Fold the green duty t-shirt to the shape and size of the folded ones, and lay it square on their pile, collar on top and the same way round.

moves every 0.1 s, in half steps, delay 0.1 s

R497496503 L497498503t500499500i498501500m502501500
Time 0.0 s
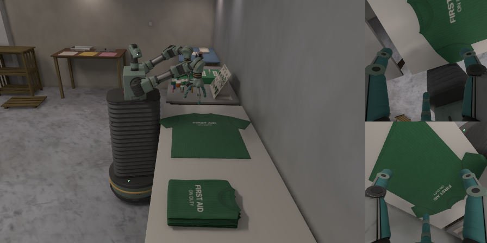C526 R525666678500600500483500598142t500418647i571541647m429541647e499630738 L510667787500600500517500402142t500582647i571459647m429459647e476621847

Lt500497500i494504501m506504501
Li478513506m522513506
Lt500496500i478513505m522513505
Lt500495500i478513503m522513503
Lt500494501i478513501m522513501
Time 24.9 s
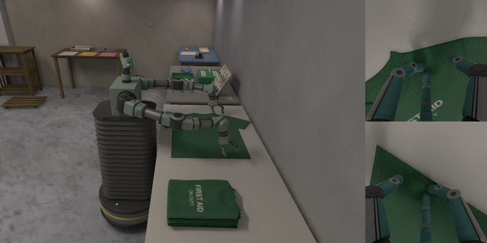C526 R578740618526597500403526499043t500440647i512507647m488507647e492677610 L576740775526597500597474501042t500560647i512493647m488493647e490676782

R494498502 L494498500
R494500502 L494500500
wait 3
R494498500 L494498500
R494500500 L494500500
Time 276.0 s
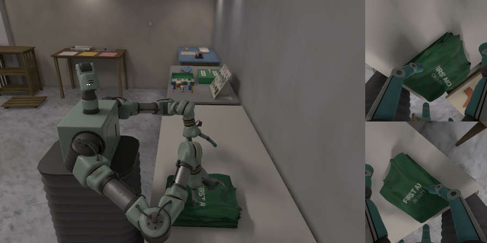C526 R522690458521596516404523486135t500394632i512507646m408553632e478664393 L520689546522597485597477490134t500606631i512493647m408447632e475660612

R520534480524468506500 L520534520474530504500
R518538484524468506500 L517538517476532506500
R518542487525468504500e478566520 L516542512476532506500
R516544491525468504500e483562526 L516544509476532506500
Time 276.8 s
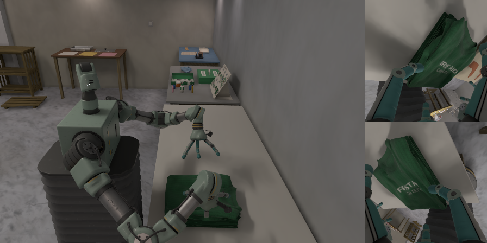C526 R528703455503589546412524459135t500394632i512507646m408553632e471682398 L526703550506589455590476464134t500606631i512493647m408447632e467679609

R512554508 L512554492491512502500
R509558513 L511558485
R507558517 L508558482
R504554520 L507554481
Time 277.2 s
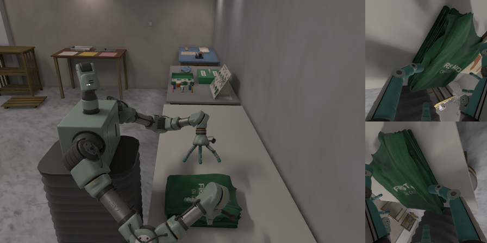C526 R530712456499587550414525455135t500394632i512507646m408553632e470688403 L529712549501586450588475459134t500606631i512493647m408447632e467685604

R503544519 L504544483
R502534514 L502534485
R502520509
hold
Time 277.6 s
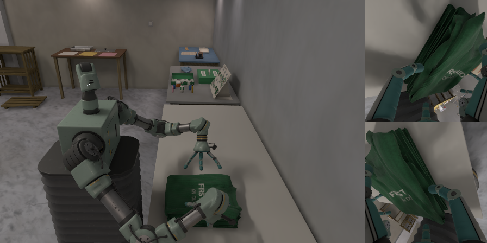C526 R531719459499587550414525455135t500394632i512507646m408553632e469692407 L530719546501587450588475459134t500606631i512493647m408447632e466689600

hold
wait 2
R497498503 L499500499
R497500505 L499502496
R497504508 L498504491
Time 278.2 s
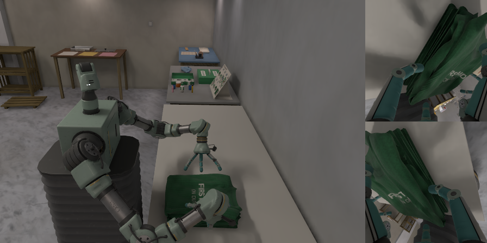C526 R532720460499587550414525455135t500394632i512507646m408553632e469692407 L530720545501587450588475459134t500606631i512493647m408447632e466689600

R498508513 L498506489
R498508515 L498508483
R498508518e503512524 L498508480
R497506521 L498504477
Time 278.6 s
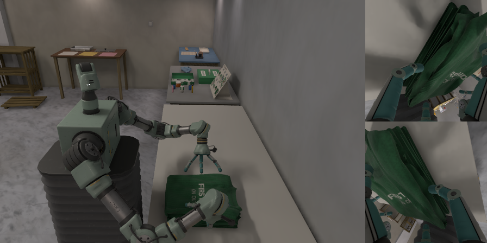C526 R531722462499587550414525455135t500394632i512507646m408553632e469693409 L530722543501587450588475459134t500606631i512493647m408447632e466690598

R497502524 L496502477
R497500524 L496498477
R497498524 L497498476
R497496524 L497496476
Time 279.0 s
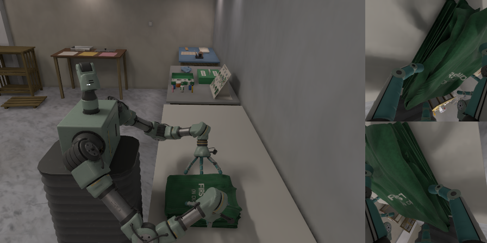C526 R531723465499587550414525455135t500394632i512507646m408553632e470695412 L530722540501587450588475459134t500606631i512493647m408447632e467691596

R499496525 L499496474
R499496525 L499496474e508508476
R499496525 L499496474
R499496525 L499496474
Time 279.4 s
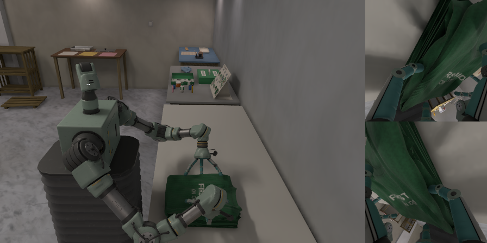C526 R531723469499587550414525455135t500394632i512507646m408553632e471695414 L530722536501587450588475459134t500606631i512493647m408447632e468692594

R497494527 L497496473
R497494524 L497496476
R496496522 L497496479
R498496518 L498496483
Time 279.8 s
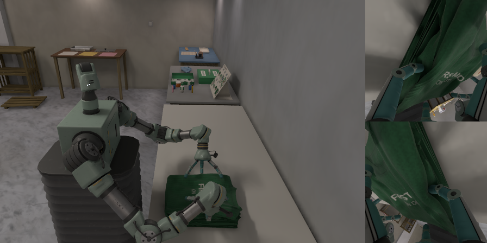C526 R531722473499587550414525455135t500394632i512507646m408553632e472695416 L530722532501587450588475459134t500606631i512493647m408447632e469692591

R498496513 L498496486
R498496507
hold
hold
